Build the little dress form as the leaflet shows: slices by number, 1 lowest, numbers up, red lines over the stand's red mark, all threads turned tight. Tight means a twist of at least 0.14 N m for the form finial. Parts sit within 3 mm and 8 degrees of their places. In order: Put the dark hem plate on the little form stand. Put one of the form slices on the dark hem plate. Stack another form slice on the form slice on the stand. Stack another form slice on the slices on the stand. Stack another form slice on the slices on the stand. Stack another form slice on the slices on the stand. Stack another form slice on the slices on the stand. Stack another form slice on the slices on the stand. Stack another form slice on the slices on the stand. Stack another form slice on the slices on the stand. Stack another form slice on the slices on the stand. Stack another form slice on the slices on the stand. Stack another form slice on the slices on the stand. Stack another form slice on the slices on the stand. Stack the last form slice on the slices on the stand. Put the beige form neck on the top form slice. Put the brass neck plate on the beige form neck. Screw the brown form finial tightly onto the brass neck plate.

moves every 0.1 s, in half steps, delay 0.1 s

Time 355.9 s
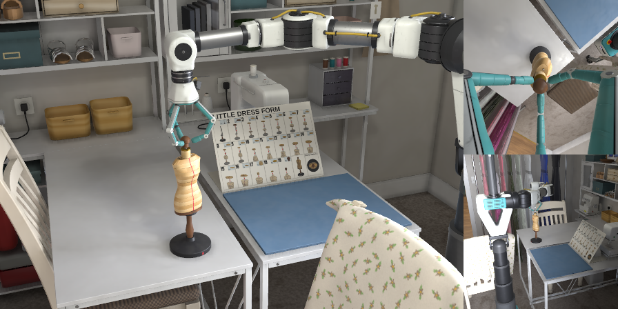C523 R462654618501600500566499425031t500478668i519511668m482511667e545575651

R503496498500354500500
R504496499500354500500
R503496498500354500500
R503498498500354500500e498496494
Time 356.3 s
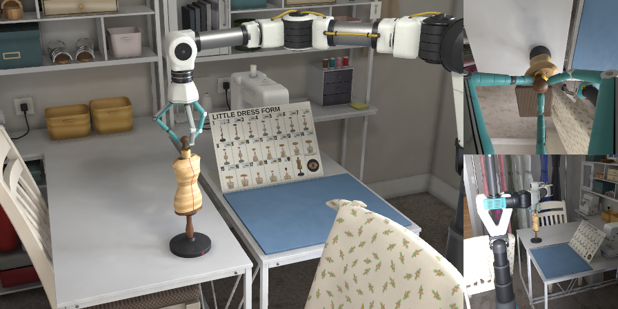C523 R462653618501600500600499495031t500478668i519511668m482511667e545575651

R504496499500354500500
R503496498500354500500
R503496498498354501500
R503498498498354501500
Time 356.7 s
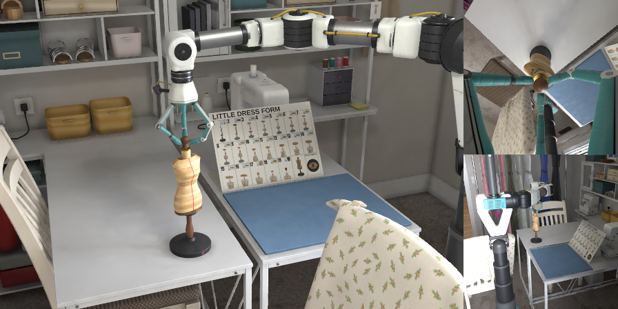C523 R462653618501600500579499561031t500478668i519511668m482511667e545574651

R504498499498354501500
R504496499500354500500
R503496498500354500500
R503496498500354500500
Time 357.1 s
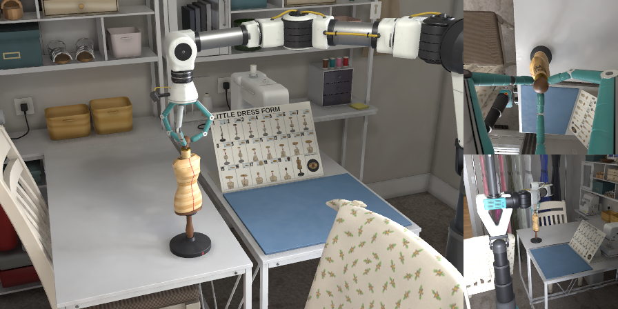C523 R462654618501600500500500600031t500478668i519511668m482511667e545575651

R503498498500354500500
R504498499500354500500
R504496499500354500500
R505496497500354500500
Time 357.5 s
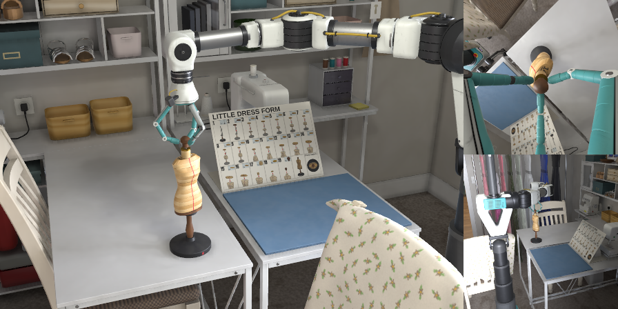C523 R462654618501600500428500569031t500478668i519511668m482511667e545575651

R503496498498360501500
R503496498498398501500
R504496499500442500500
hold
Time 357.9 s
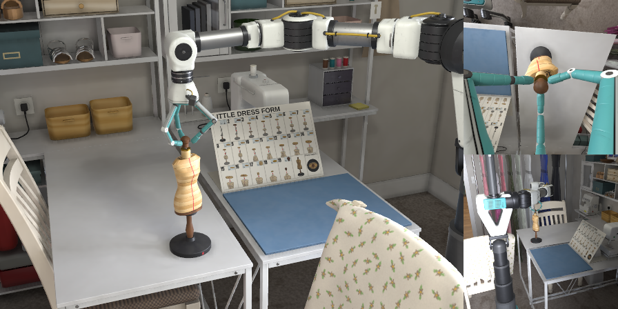C523 R462654618500600500400500507031t500478668i519511668m481511667e545576651

hold
hold
hold
Rt500505500i495497500m504498500
hold
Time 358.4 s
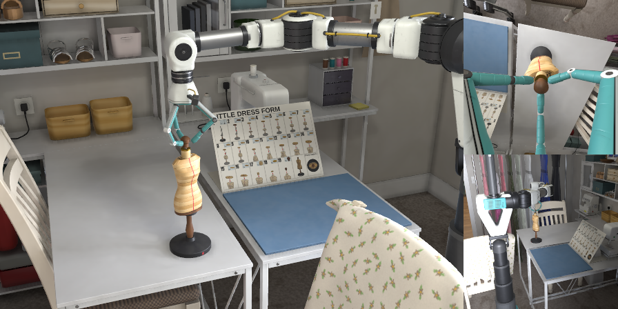C523 R462654618500600500400500501031t500478668i519511668m481511667e545576651

Rt500505500i495497500m501500500
Rt500501499i498499499m502499499
Rt500503497i495498497m505497497
R503498498498506501500t500505497i494497496m507496497
R503496498501544502500
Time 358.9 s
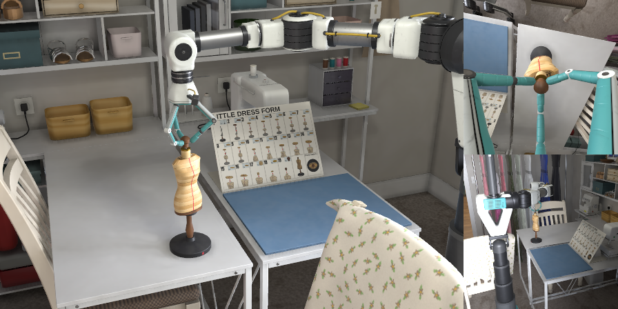C523 R462654618500600500400500501024t500483667i516509668m483510667e545576651

R503496498501588502500t500504498
R503496498500624500500e495494492
R503496498500638500500m506496497
R504496499500644500500t500505498i493497497
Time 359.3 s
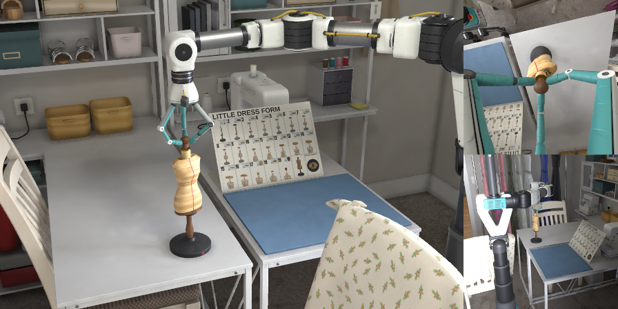C523 R462654618500600500411500546023t500483667i516509668m484510667e545576651

R504496499500646500500t500506497i492496496m507495496
R504496499500646500500m508495496
R504496499501646502500
R504496499501646502500
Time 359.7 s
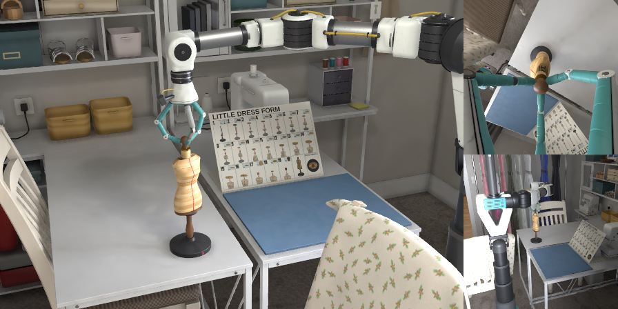C523 R462654618501600500471500596023t500483667i516508667m484509667e545575651

R504496499501646502500i491497496m507495496
R504496499500646500500
R506496498500646500500
R506496498500646500500
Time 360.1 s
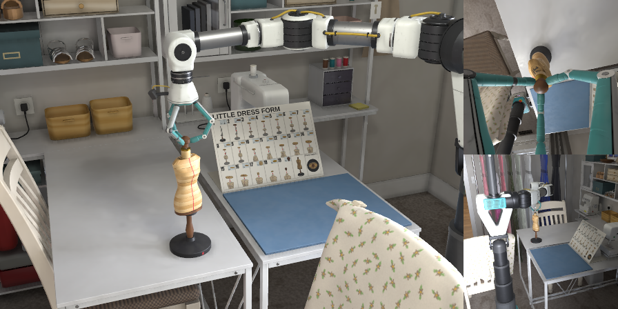C523 R461654618501600500549500587023t500483667i516508667m484509667e545575651

R506496498500646500500
R506496498501646502500
R506496498501648502500
R506496498501646502500
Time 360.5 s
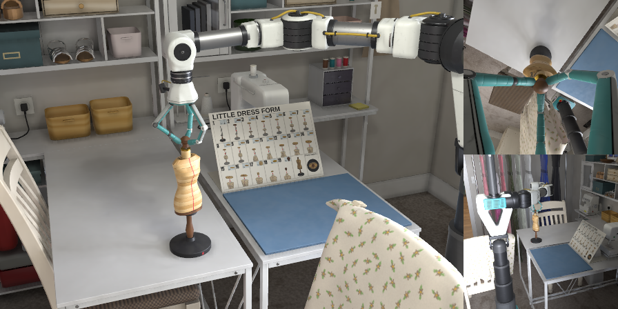C523 R461654618501600500597499525023t500483667i516508667m484509667e545575651

R506496498500646500500
R506496498500646500500
R505496497500646500500e499498496
R505496497500646500500
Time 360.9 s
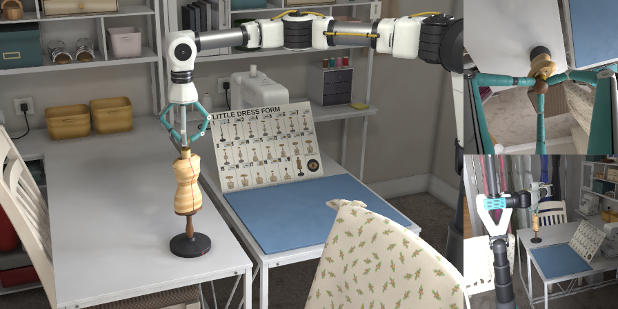C523 R461654618500600500590499456023t500483667i516508667m484509667e545575651

R505496497500646500500
R505496497500646500500
R505496497500646500500
R505496497500646500500
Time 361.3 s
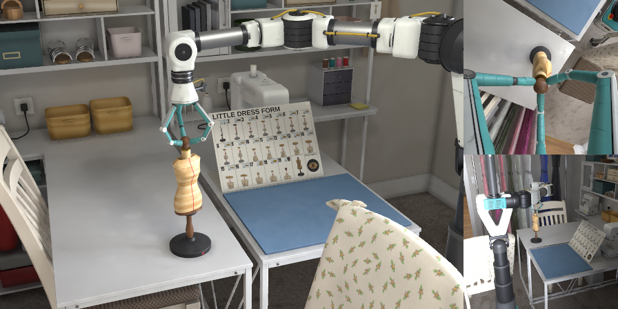C523 R461654618500600499520499402023t500483667i516508667m484509667e545575651

R505496497500648500500
R505496497500648500500
R505496497500640500500
R505496497500602500500
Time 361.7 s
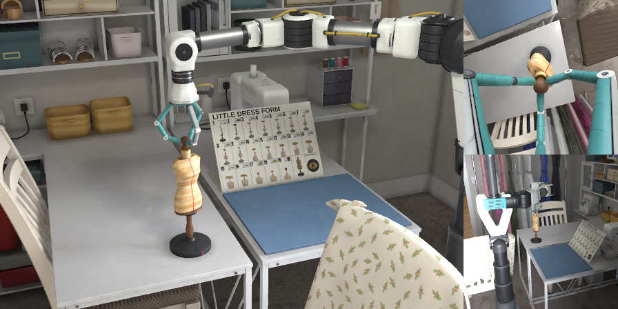C523 R462654618500600500443499418023t500483667i516509667m484509667e546575652

hold
hold
hold
hold
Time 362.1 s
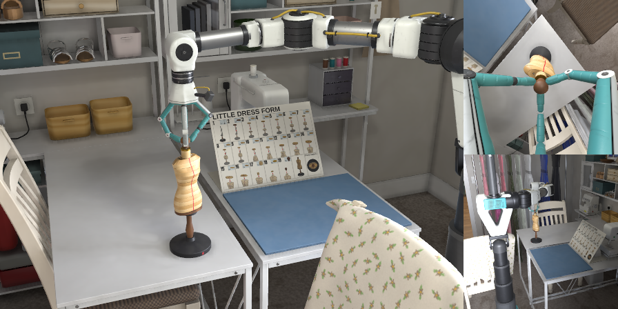C523 R462654618500600500419499441023t500483667i515509667m484509667e546575652

hold
Rt500503499i496499498m504498498
R503496498502494499500t500500501i499500500m501500500
R503496498502458499500t500499500i501500500m499500500
R503496498503416501500t500498500i501501500m499501500
R503498498501384502500t500498499i502501500m499501500
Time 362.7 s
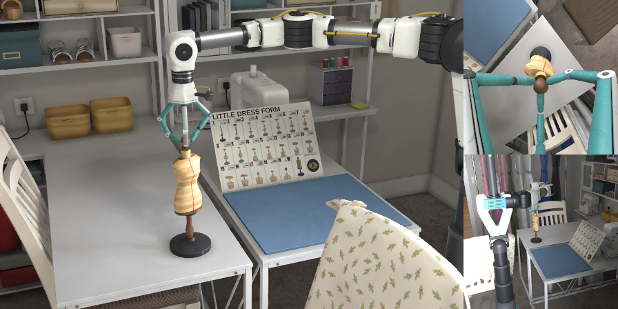C523 R462654618500600500422500438025t500482668i516509668m482509668e545575651

R504498499500368500500i502501500m499501500e497498495
R504498499500364500500t500499500
R504496499500362500500t500499500i501501500
R503496498500362500500
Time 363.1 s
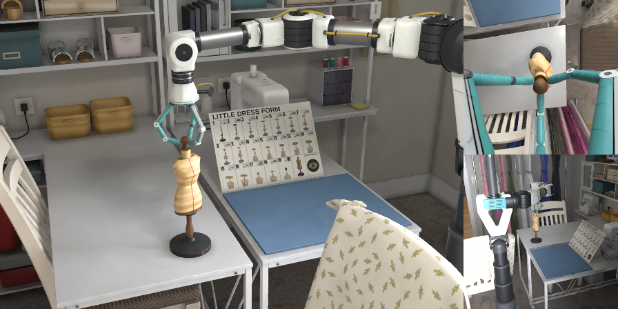C523 R462654618500600500477500403029t500480667i518510668m481511668e545574651

R504496499500360500500
R504496499500360500500
R503496498500360500500
R503496498500362500500
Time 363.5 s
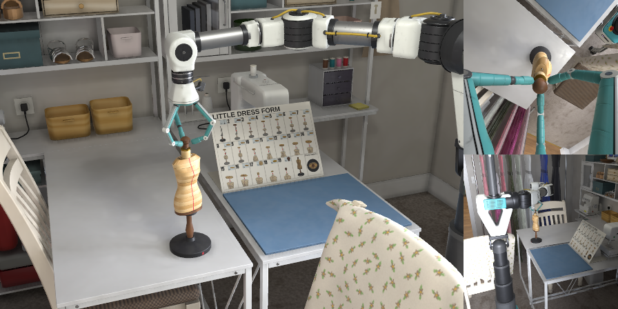C523 R462654618500600500552500414031t500479667i519511668m481511668e545575651

R503496498500362500500
R503498498498362501500
R504498499498362501500
R504498499498362501500
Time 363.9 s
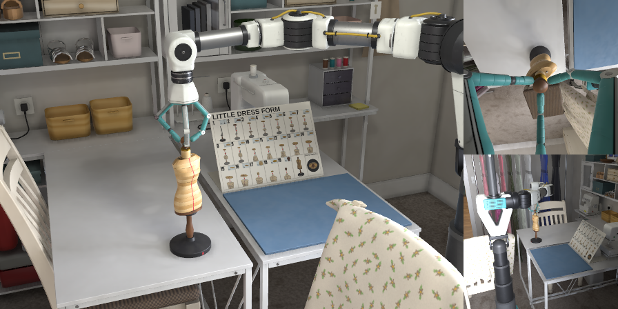C523 R462654618501600500597499474031t500479667i519511668m481511668e545575651

R504496499501360502500
R503496498501360502500
R503496498501360502500
R503496498500362500500
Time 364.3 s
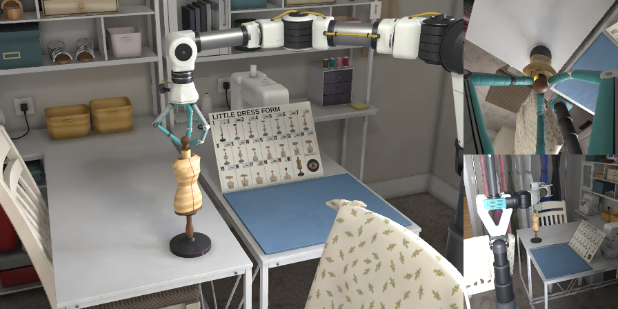C523 R462654618500600500592500540031t500479667i519511668m481511668e545576651

R503496498500368500500e498496494
R503496498500404500500
hold
R504498499500478500500
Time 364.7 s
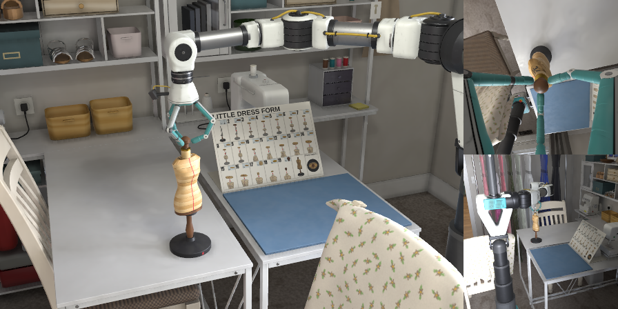C523 R462654618500600500534500594031t500479667i519511668m481511668e545575651

R504498499
hold
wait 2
Rt500504501i495497500m505498500
hold
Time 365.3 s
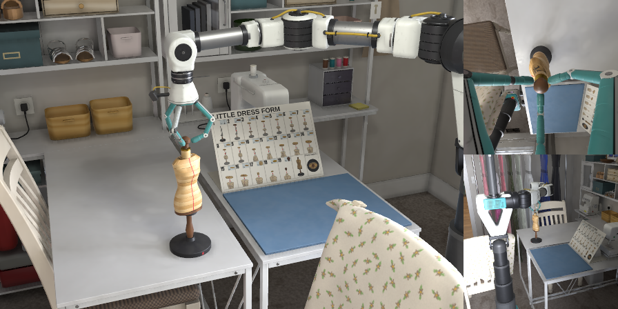C523 R462654618500600500525500597031t500479667i519511668m481511668e545575651

Rt500505500i495497500m505497500
Rt500502498i498498498m502499498
Rt500504497i495497496m504497497
R503498498500508500500t500506496i492495495m507496496
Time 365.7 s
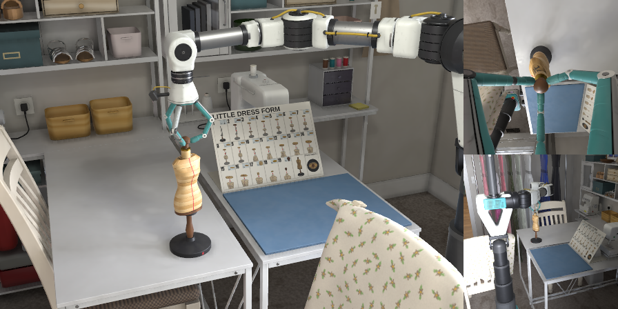C523 R462654618500600500525500597024t500482668i516510669m484509668e545575651

R503496498500544500500t500505497i494496496m505497497
R506496498500586500500t500504498i494497497
R504496499500620500500
R504496499501634502500
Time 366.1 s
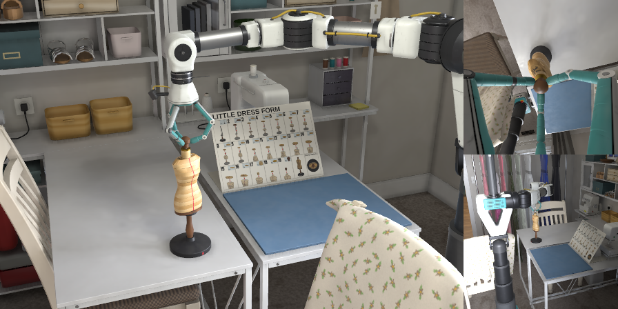C523 R462654618501600500543500591023t500482667i516509667m485509667e545575651

R504496499501640502500
R506496498501642502500t500506498i493496497m506496497
R506496498500642500500t500506497i492496496
R506496498500642500500t500507497i491496496m507496496
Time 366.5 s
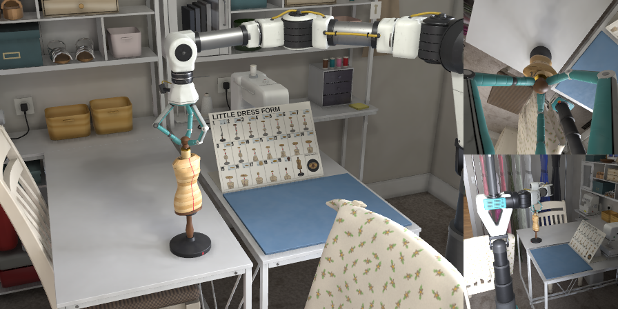C523 R462654618500600500596500528023t500482667i516509667m485509667e545575651

R504496499500642500500
R506496498500642500500
R506496498500642500500
R506496498500642500500
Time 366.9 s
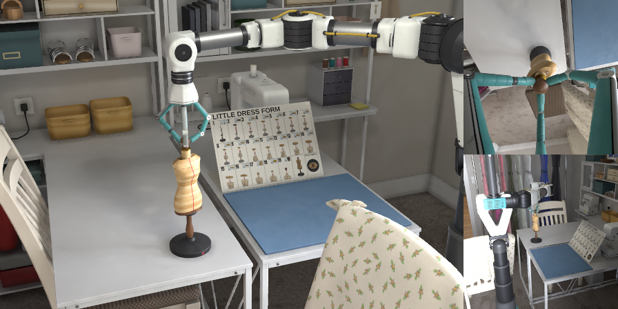C523 R462654618500600500588500452023t500482667i516509667m485509667e545575651

R505496497500642500500
R505496497500642500500
R505496497501642502500e497496495
R506496498501636502500
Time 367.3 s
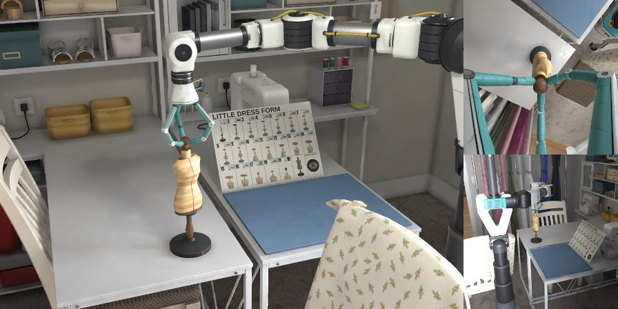C523 R462654618500600500528500404023t500482667i516508667m485510667e545575651

R506494498500600500500i492498496m506493496
R503496498500558500500t500506497i493500497m503491497
Ri493501497m503489496
Rt500507496i492501497m504489496
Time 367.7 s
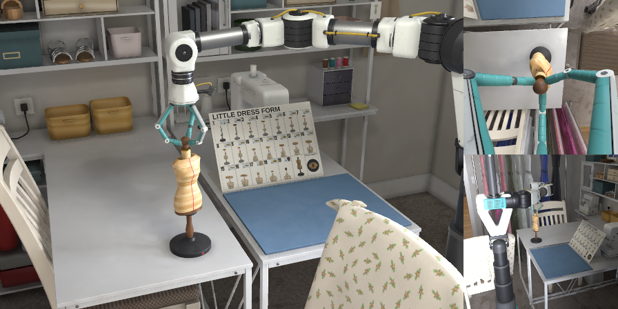C523 R462654618500600500476500403023t500482667i515507667m486512667e545574651

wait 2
Rt500503498i496499498m503495498
Rt500500501i500499500m501500500
R504496499t500499500i501500500m499501500
Rt500499500i501501500m498501500
Rt500498499i501501500m498501500
Ri501501500m498500500
Ri501501500
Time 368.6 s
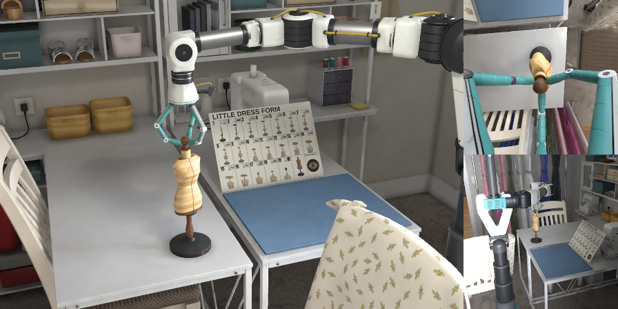C523 R462654618500600500475500403028t500479667i517509667m483513668e545574651

Ri502501500
Rm499499500
Ri501501500
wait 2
R503496498t500504501i496498500m504497500
R502496499
Rt500505500i496498500m504497500
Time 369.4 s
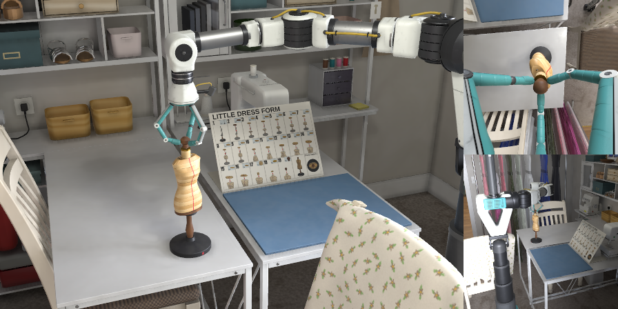C523 R462654618500600500475500403026t500481668i517510668m483510668e545574651

Rt500504497i495497497m505497497
Rt500508494i490494493m510494493
Rt500509494i489494493m511493493
Rt500508496i490495495m510494495
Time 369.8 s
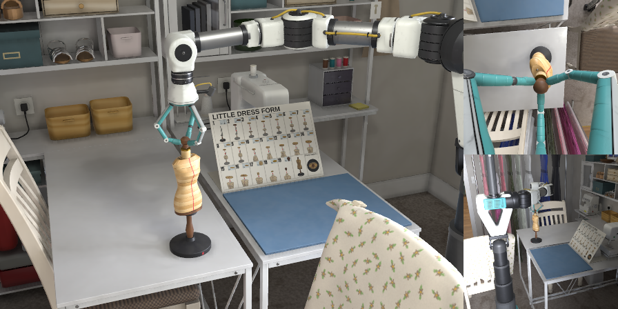C523 R461654618500600500475500403023t500482666i516509667m485509667e545574651

R503494498500502500500t500507496m509495495
R503494498500516500500
R503494498500532500500
R503494498500544500500
R503494498500550500500
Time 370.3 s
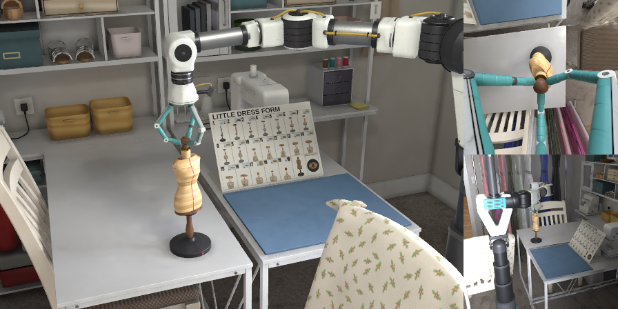C523 R461654618500600500468500405023t500482666i516508667m485510667e545574651

R503494498500550500500i489496495m508492495
R503494498500552500500t500509495i486496493m509490494
R503494498500552500500t500510495i484497493m510489493
R505494497500552500500t500510494i483498492m510488493
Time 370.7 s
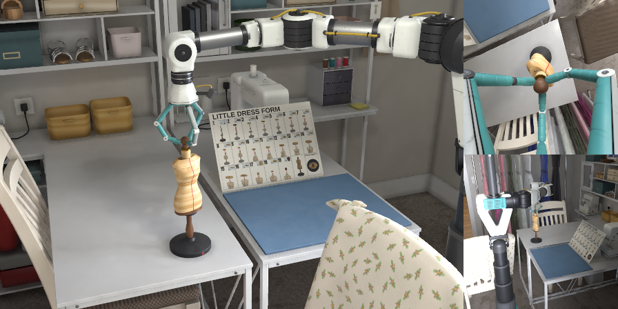C523 R461654618500600500444500417022t500483666i517506667m487511667e545575651

R505494497500552500500m509488493
R503494498500550500500i484499492
R503494498500538500500
Rt500510495i484500493m508486493
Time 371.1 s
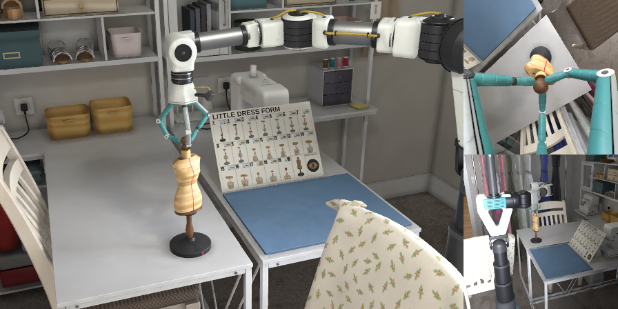C523 R461654618500600500425500433022t500483666i517505666m487512666e545575651

hold
Rt500511494i484499493m508485492
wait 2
Rm507484492
hold
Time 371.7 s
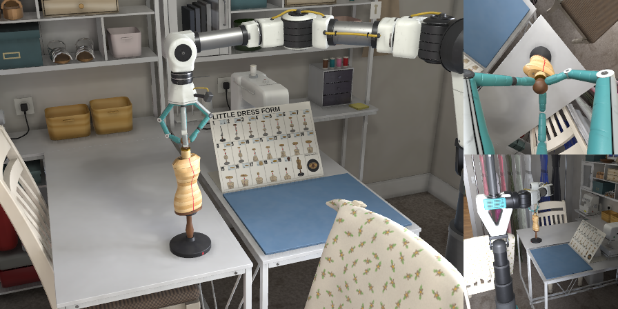C523 R461654618500600500418500443022t500482666i515506666m487512666e545575651

hold
Ri484500493m507483492
hold
Rt500506497i491499497m505492496
Rt500501500i499499500m501499500
Rt500499500i501500500m499500500
Rt500499500i501501500m499500500
Rt500498499i501501499m498500499
